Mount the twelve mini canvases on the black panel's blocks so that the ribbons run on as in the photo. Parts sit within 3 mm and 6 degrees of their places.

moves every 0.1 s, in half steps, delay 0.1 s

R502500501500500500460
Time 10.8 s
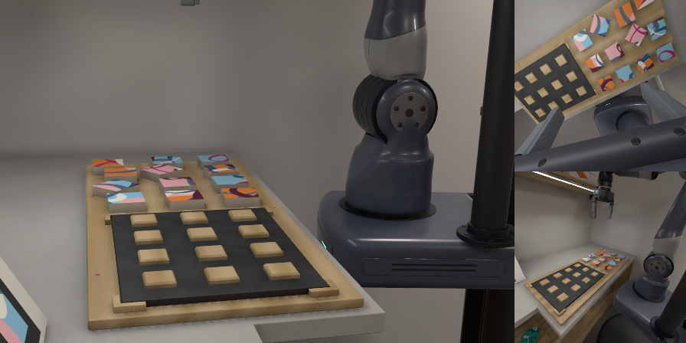C514 R477506519500600501497499600110e558455538

R493500510500490500460
R478498524500474500460
R455504546500450500467
R433512570500422500500
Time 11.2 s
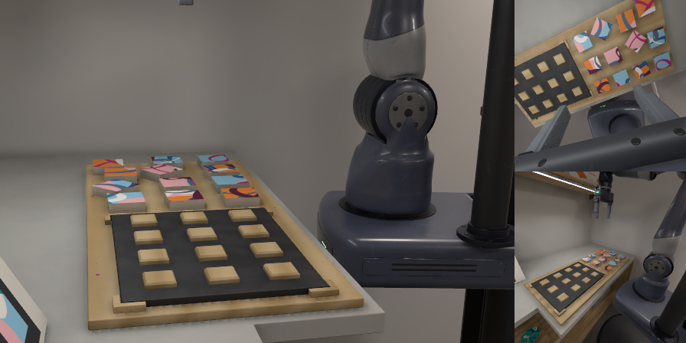C514 R474506522500600501483499599086e557455538

R426538580500412500500
R433572573500420500500
R444596561500432500500
R450608555499438502500
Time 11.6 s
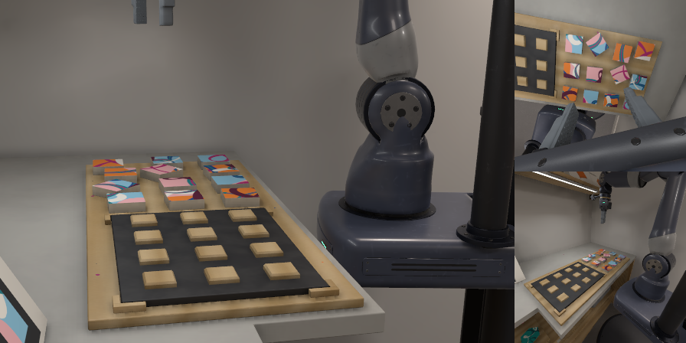C514 R457520540501600500426501567067e540457538

R454610551500442503500
R453612552500442503500
R454610551502442501500
R454612551502442501500
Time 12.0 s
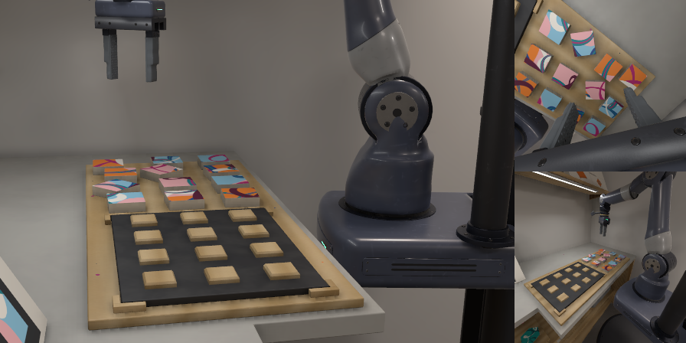C514 R446544551500600500404500528067e526461542

R454610551500442503500
R454604551500444503500
R460584542502452501500
R469554532500462500500
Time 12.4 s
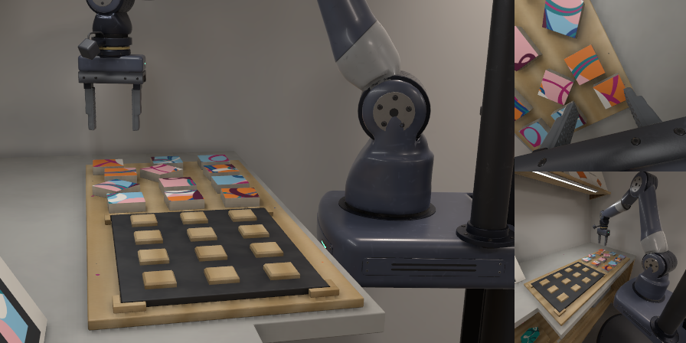C514 R436566561501600500401501488067e510470548

R484524518499478502500
R494510508
R499500502502498501500
hold
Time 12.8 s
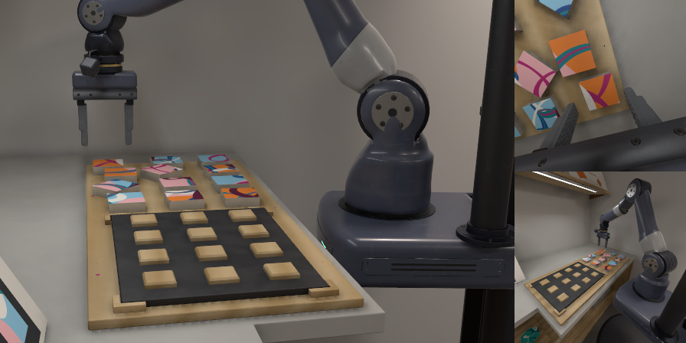C514 R434570564500600499403500478067e507472549

R503498500
R503506500
R502516501
R502526501
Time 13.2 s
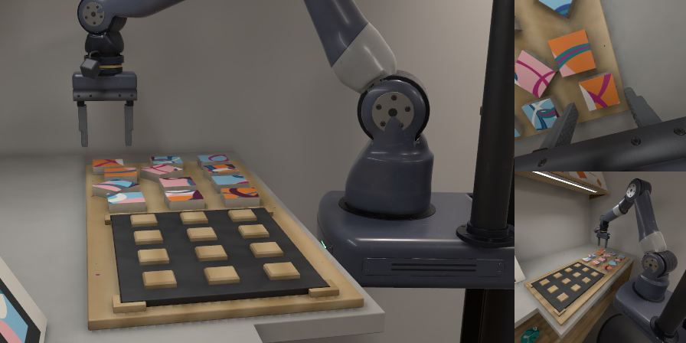C514 R434571564500600500403500477067e506473549

R503534502
R502536501
R503534500
R503526500
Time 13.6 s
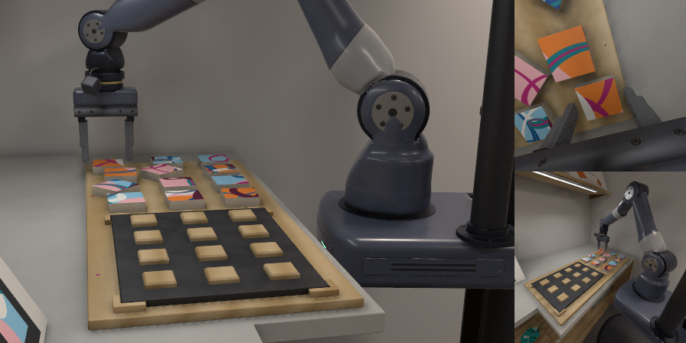C514 R434579564500600500403500477067e503475550

R503518500
R502510501
R502504501
hold
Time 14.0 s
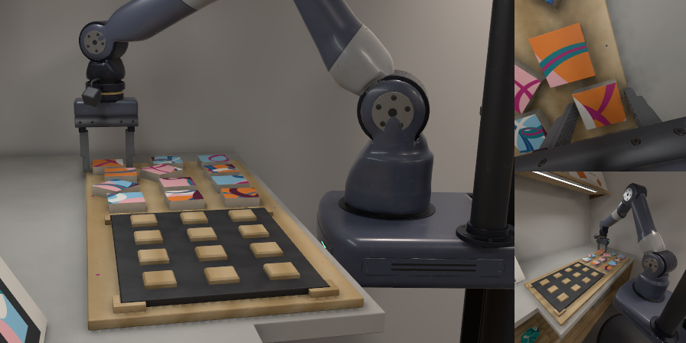C514 R434582564500600500403500477067e502476550

R501498498500500500478
hold
R502498501
hold
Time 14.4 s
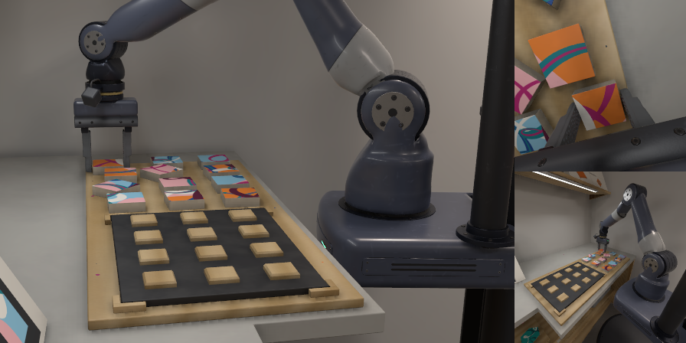C514 R434582564500600500403500477055e502476550

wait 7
R503498500
hold
hold
R502496501
R502486501
R502472501
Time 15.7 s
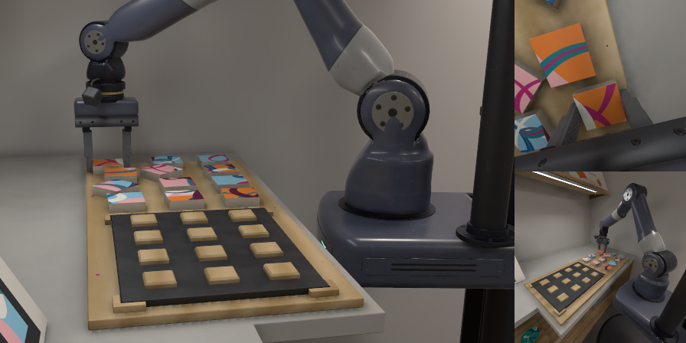C514 R434581564500600500403500477054e503475550

R501458498
R503450492
R508454479
R514464463
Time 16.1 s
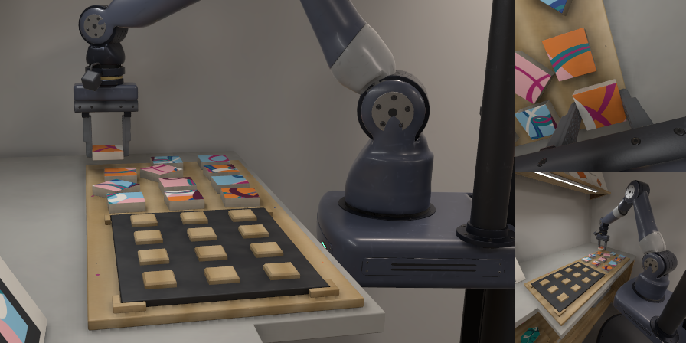C514 R434574563500600500403500477054e506473549

R519480442
R525494424
R533500403
R540498386
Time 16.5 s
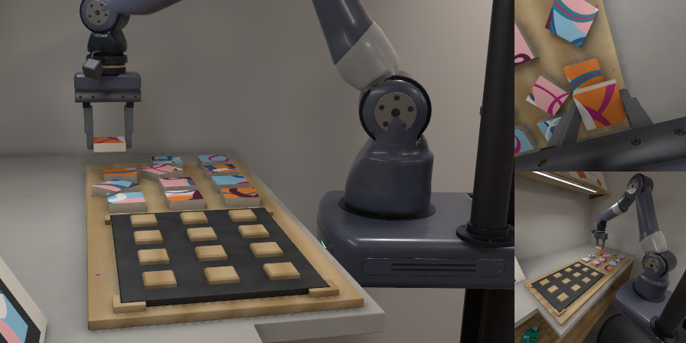C514 R439569548500600500403500477054e512468541

R542498380
R541498377
R541498377
R541498374
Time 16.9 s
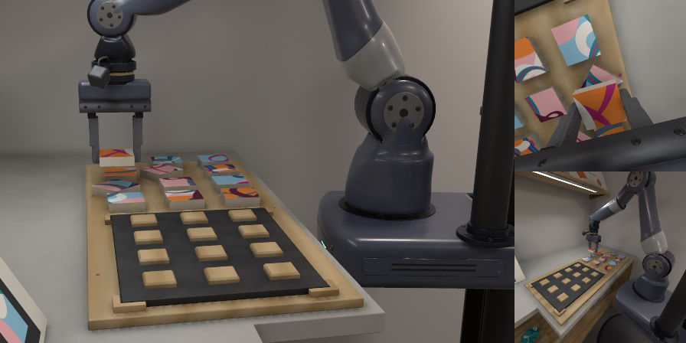C514 R448569522500600501403500477054e518465531

R542500373498498499500
R543500376
R542500373
R541498374
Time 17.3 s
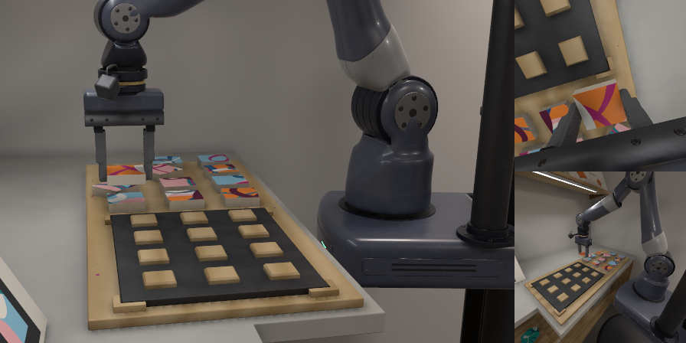C514 R457569494500600501403500477054e521465520

R540498376
R542498373
R543500376
R540500379
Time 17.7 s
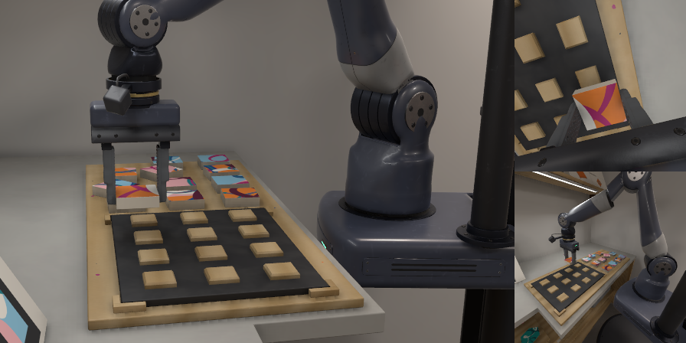C514 R466569466500600501403500477054e523468509

R538504385
R533508396
R528510417500498500500
R521512436
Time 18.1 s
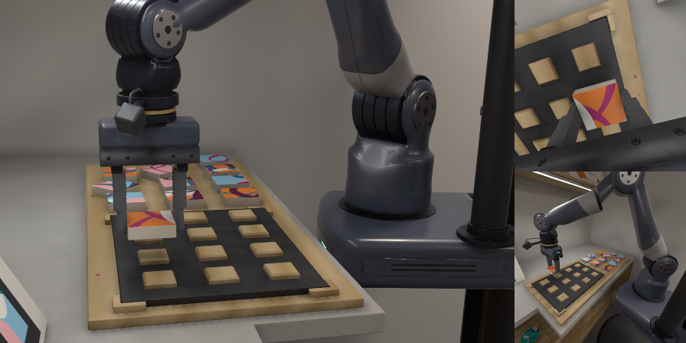C514 R473570442500600500403500476054e523474496

R513510458
R508508476
R505504489
hold
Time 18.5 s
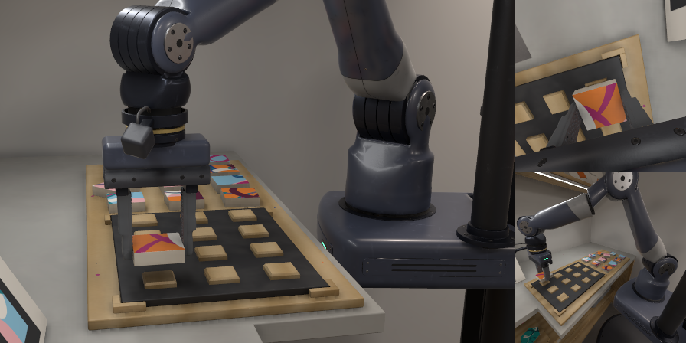C514 R476572433500600501403500476054e522476492

hold
hold
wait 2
R499498504
hold
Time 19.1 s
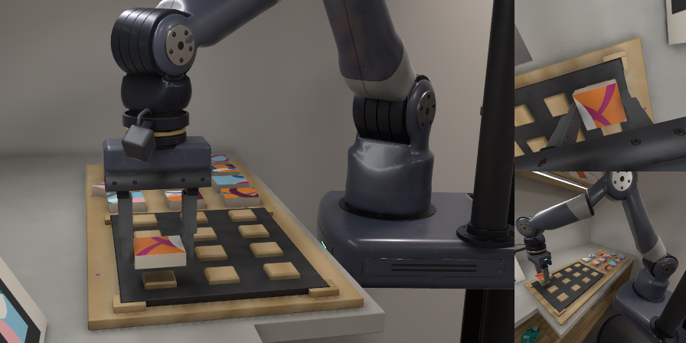C514 R476573433500600500403500476054e522476492

hold
hold
R503506500
R504514498
R504518498
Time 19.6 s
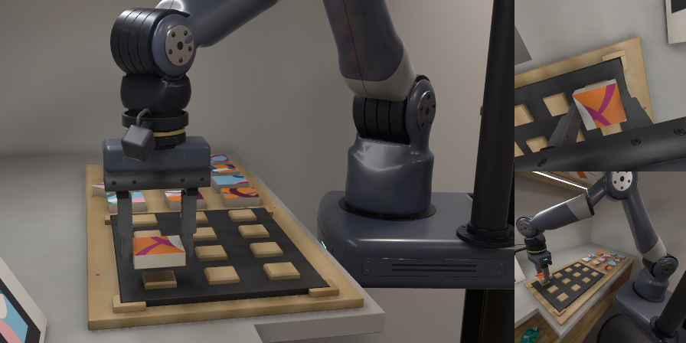C514 R476574433500600500403500476054e522477491

R503520500
R502518501
R502516501
R500512503
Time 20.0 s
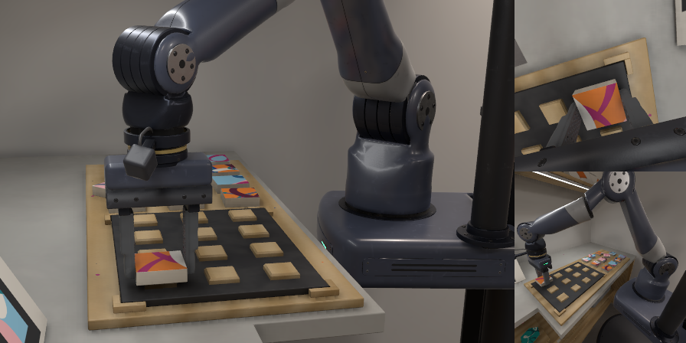C514 R476578432500600500403500476054e521478490

R500508503
hold
hold
R502500501500500500510
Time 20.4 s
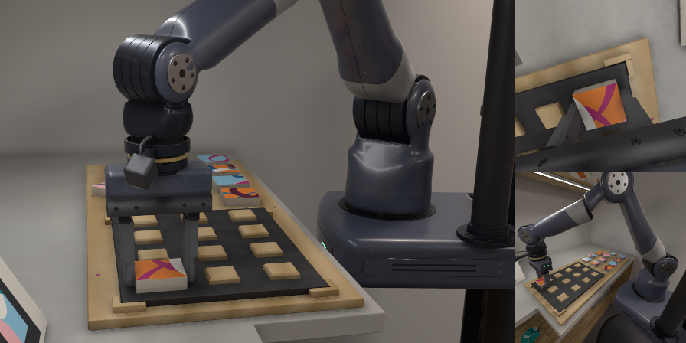C514 R476580432500600500403500476054e521479490

R502500501500500500506
hold
hold
R500494503
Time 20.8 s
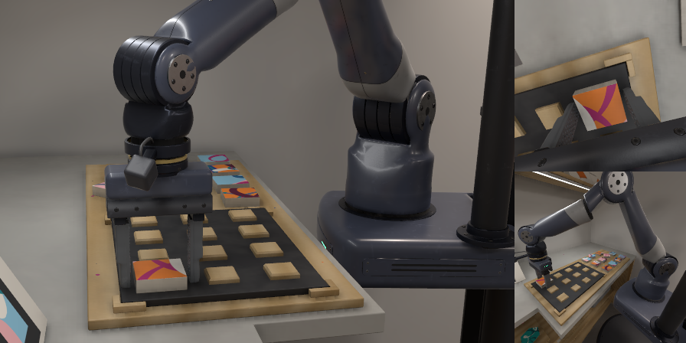C514 R477580432500600500403500476064e521479490

R500484503
R500470503
R502460504
R503460517500500500507
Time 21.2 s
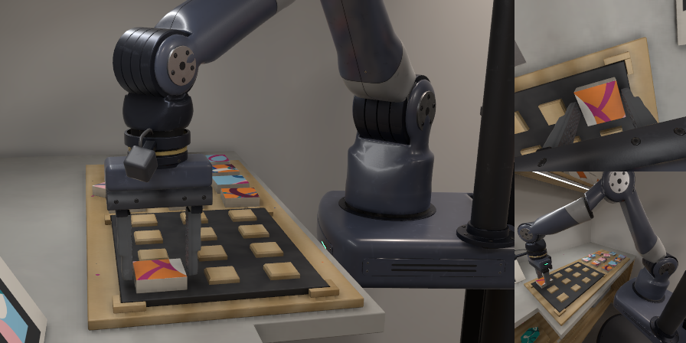C514 R476577433500600500403500476060e522478491

R503466534
R505478555
R506490578
R508496599500498500500
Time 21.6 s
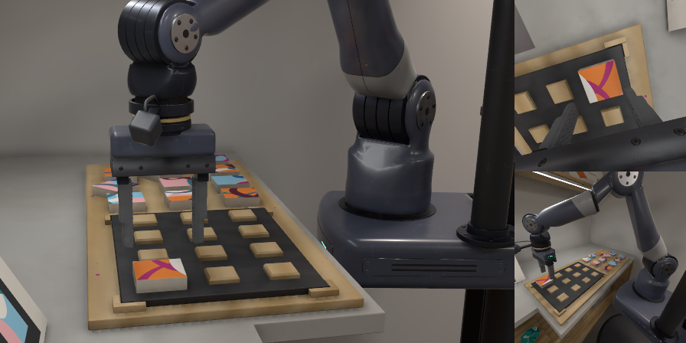C514 R477570439500600500403500476067e525472497

R509496617
R511496631500498500500
R510498633
R511498636500498500500
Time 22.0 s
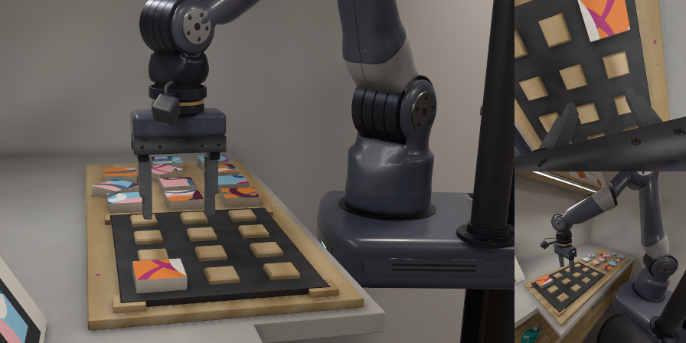C514 R479569468500600499403500474067e532462516

R510498633
R509498635502498501500
R509498635
R510498633503498500500
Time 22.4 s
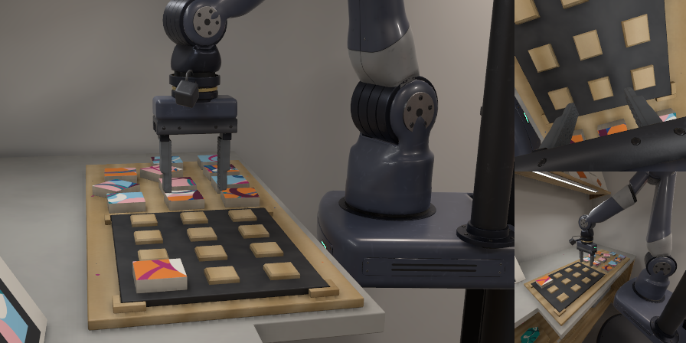C514 R481569497500600499404499473067e540457529

R509500635
R508500636502498501500
R510498637502496501500
R510500630
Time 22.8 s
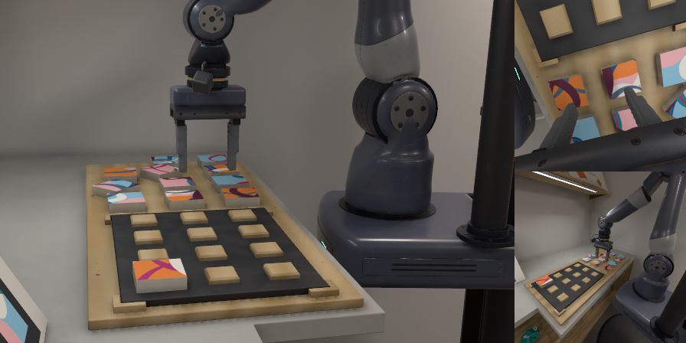C514 R484570526499600499404499472067e547456537

R508504626
R507510611
R506512591503498500500
R503512564
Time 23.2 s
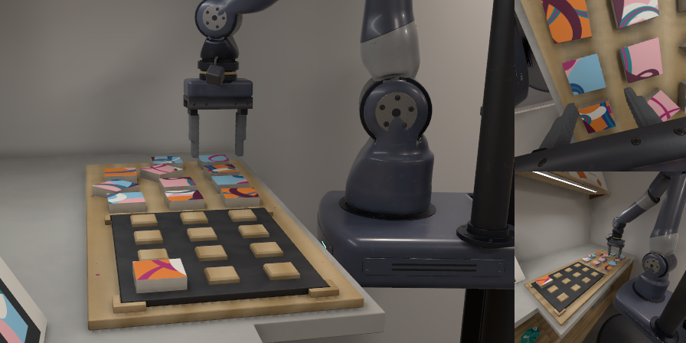C514 R486571551500600499404499471067e547456541

R500510542
R500506524
R500502510
hold
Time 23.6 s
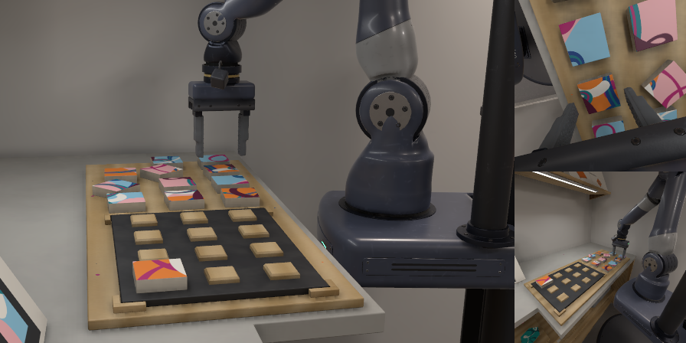C514 R486573559500600500405500470067e545456542

R500500500500500500500
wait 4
R498500499
hold
hold
